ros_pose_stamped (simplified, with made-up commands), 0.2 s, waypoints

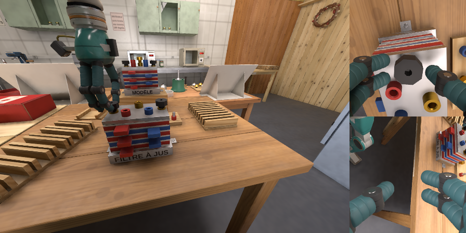R 296 -223 281, -10 73 -68, 55 61 57, 30, tips 0 -24 145, 12 23 147, -12 23 146. L 362 318 154, 0 -1 -100, 88 47 0, 39, tips 0 29 145, 12 -28 147, -12 -27 147. Base. Head 28 27. Camera 189 43 252, 79 42 -45, 47 -88 0
right_pose: {position: {x: 0.2961, y: -0.2234, z: 0.2808}, orientation: {x: -0.245, y: -0.883, z: -0.367, w: 0.160}}
right_gripper: {position: 0.0298}
right_thumb: {thumb_x: 0.0000, thumb_y: -0.0242, thumb_z: 0.1453}
right_index: {index_x: 0.0115, index_y: 0.0226, index_z: 0.1467}
right_middle: {middle_x: -0.0115, middle_y: 0.0229, middle_z: 0.1464}
left_pose: {position: {x: 0.3617, y: 0.3179, z: 0.1539}, orientation: {x: 0.516, y: 0.856, z: -0.003, w: 0.003}}
left_gripper: {position: 0.0389}
left_thumb: {thumb_x: 0.0000, thumb_y: 0.0285, thumb_z: 0.1454}
left_index: {index_x: 0.0115, index_y: -0.0276, index_z: 0.1468}
left_middle: {middle_x: -0.0115, middle_y: -0.0273, middle_z: 0.1465}
base: {forward: 0.0000, left: 0.0000, turn_left: 0.000}
head: {pan: 0.485, tilt: 0.465}

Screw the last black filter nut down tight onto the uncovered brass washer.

right_pose: {position: {x: 0.2962, y: -0.2233, z: 0.2808}, orientation: {x: -0.245, y: -0.883, z: -0.367, w: 0.160}}
right_gripper: {position: 0.0300}
right_thumb: {thumb_x: 0.0000, thumb_y: -0.0237, thumb_z: 0.1453}
right_index: {index_x: 0.0115, index_y: 0.0227, index_z: 0.1467}
right_middle: {middle_x: -0.0115, middle_y: 0.0229, middle_z: 0.1463}
left_pose: {position: {x: 0.3621, y: 0.3185, z: 0.1533}, orientation: {x: 0.294, y: 0.956, z: -0.003, w: 0.002}}
left_gripper: {position: 0.0385}
left_thumb: {thumb_x: 0.0000, thumb_y: 0.0279, thumb_z: 0.1453}
left_index: {index_x: 0.0115, index_y: -0.0268, index_z: 0.1467}
left_middle: {middle_x: -0.0115, middle_y: -0.0274, middle_z: 0.1465}
head: {pan: 0.483, tilt: 0.463}
